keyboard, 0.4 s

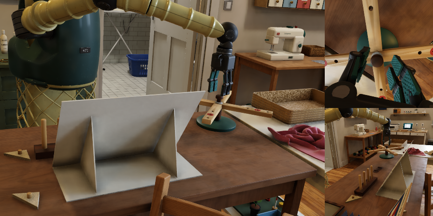R 267 410 1440, 0 100 -1, -73 0 68, 50. Camera 567, 3 33 94, 100 -8 0

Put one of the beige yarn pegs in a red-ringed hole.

> a63 r5 s34 k5 q9 j4 x18
